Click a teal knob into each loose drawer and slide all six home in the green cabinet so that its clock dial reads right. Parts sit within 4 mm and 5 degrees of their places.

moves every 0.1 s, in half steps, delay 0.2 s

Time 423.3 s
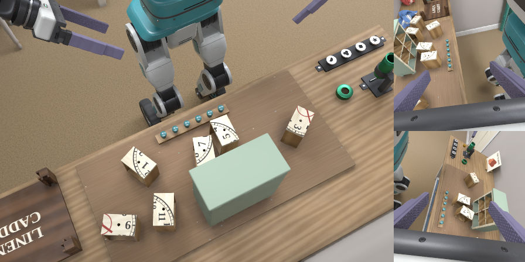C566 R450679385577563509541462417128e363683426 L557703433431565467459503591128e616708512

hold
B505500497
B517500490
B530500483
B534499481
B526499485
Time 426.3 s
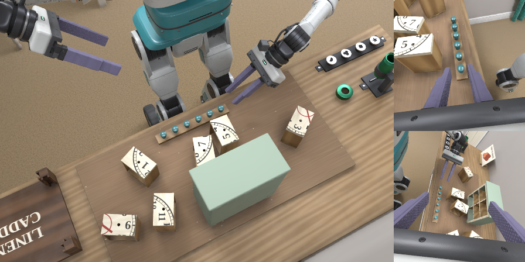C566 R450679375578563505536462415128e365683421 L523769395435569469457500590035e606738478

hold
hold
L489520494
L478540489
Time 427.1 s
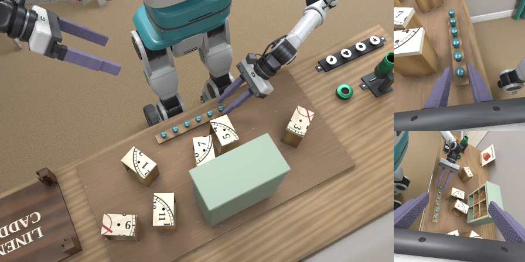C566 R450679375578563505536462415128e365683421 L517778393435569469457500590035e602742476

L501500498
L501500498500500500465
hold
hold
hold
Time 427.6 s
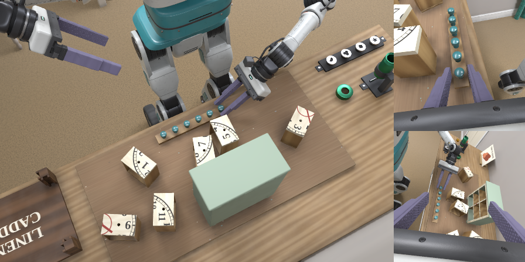C566 R450679375578563505536462415128e365683421 L516780392435569469457500590035e601743476

hold
hold
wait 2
R505530497502502501460 L500472500
R512564496503502503460 L499440496
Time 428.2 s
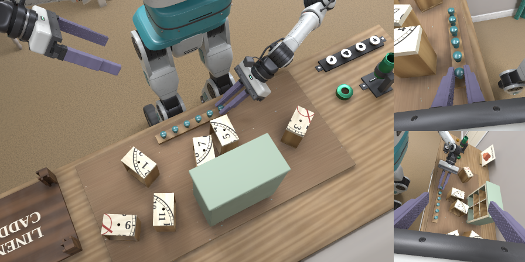C566 R450679375578563505536462415128e365683421 L516780392435569469457500590020e601743476

R514588496504504506460 L495414477498494499500
R515606494506508506460 L489402456493488502500
R515614494508512507460 L484404434493480502500
R515616494510514509460 L482418414497470503500
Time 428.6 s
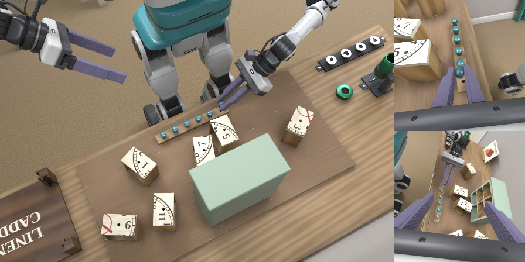C566 R453694374576565505535466413088e363680429 L516766389436569466454501589020e602738469

R515616494511516510475 L483440398499462502500
R515616494512518508500 L485464392502460501500
R515614494515520507500 L484488402504466499500
R513614494515520507500 L484504421504476499500
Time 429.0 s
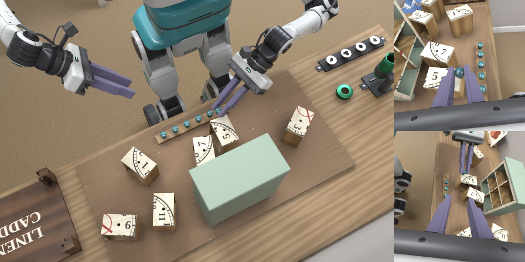C566 R456720373572569502527475407035e363677432 L512750369445567451435502576020e593733452

R515614494515522507500 L490510454503486499500
R516614495516522508500
R519612494517522506500 L502502501
R521608492515522505500 L502502501
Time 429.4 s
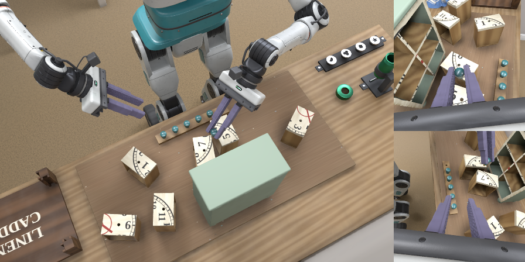C566 R459745371569572500513487402035e365679425 L509750355453569445424500565020e586731445

R525594494511518504500
R525574496509514503500
R516540497506508502500
hold
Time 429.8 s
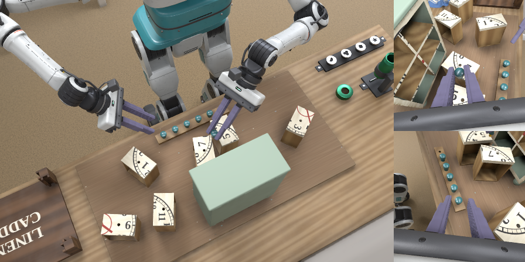C566 R465767370567574498499498400035e367689415 L509750355453569445424500565020e586731445

hold
hold
R500500500
hold
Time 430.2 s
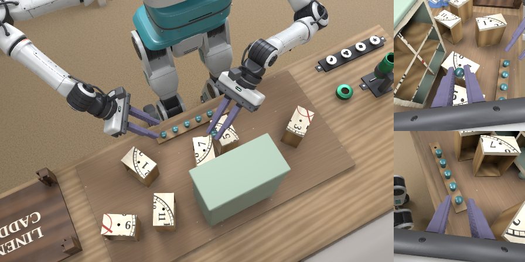C566 R466771370567574498497500400035e367690415 L509750356453569445424500565020e586731445

L489502488
L471508465
L465512459
L473514468
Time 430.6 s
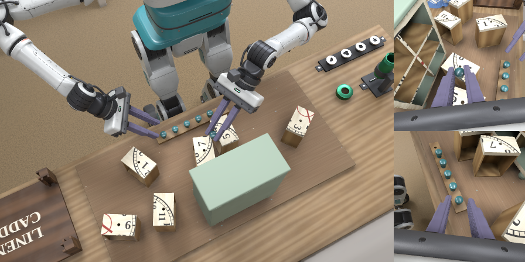C566 R466771370567575498497500400035e367690415 L506751352453569446424500565020e583731443

L487512483
L494510492
L497514497
L498516499
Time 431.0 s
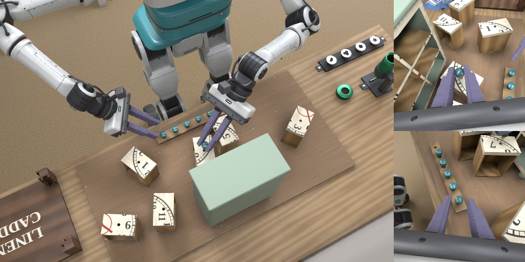C566 R466771370567575498497500400035e367690415 L502754347453569445424500565020e579730440

L499518502
L502520501
L502522501
L503522503
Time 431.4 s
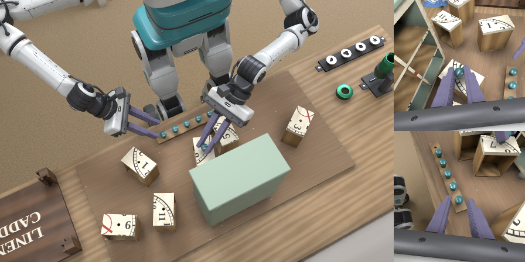C566 R466771370567575498497500400035e367690414 L502758347453569445424500565020e578732441

L505526504
hold
L505526504
hold
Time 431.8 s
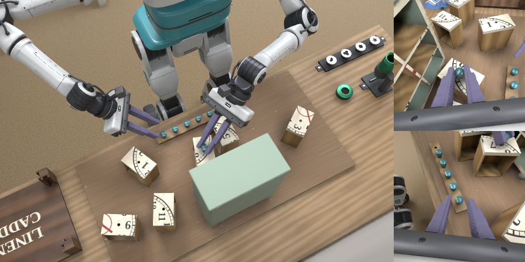C566 R466770370567574498497500400035e367690414 L502758347452567444424501565020e579734442

hold
R513522498 L504512501
R527542496 L502502501508500496515
R528544497 L501500498505500497500
R522534499
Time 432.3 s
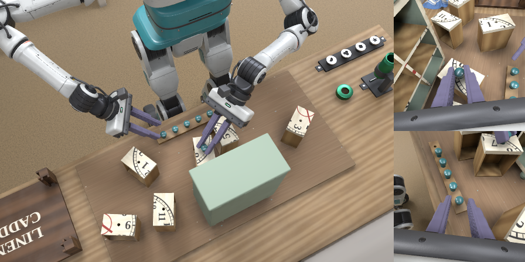C566 R469775370567574498497500400035e369694412 L502758347452569445424500565020e579733441

R511520499500502500500
hold
hold
R500500500500500500465
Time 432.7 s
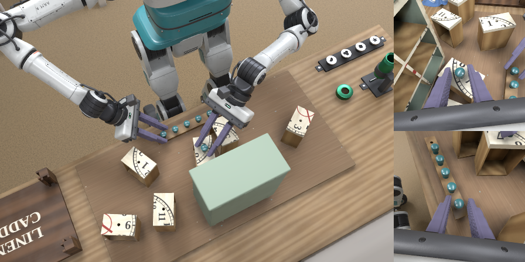C566 R472780369567574498496500400035e370699410 L502758347453569446424500565035e578732441

hold
hold
hold
hold
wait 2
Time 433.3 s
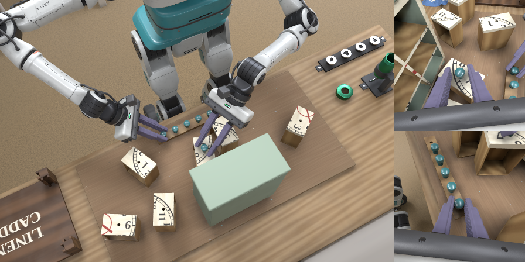C566 R472780369567574498496500400020e370699410 L502758347453569446424500565035e578732441

hold
R500474500 L510478514
R494446498500498500500 L521456532497498501500
R478428489503492503500 L530454554493496502500
R461422479507484504500 L534468575492496504500
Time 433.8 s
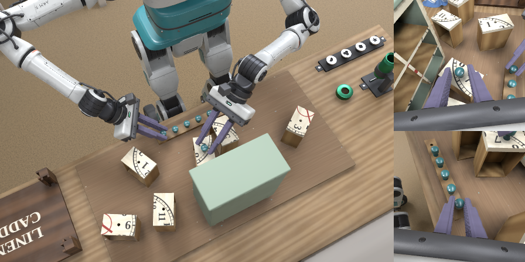C566 R471774369567574498496500400019e369696411 L504753350453569445424500565035e582732442

R446428467508478507500 L534484589492496504500
R436438458510478508500 L529504598495498503500
R428446444506492506500 L520526599
R423454434501510503500 L512544597504500499500
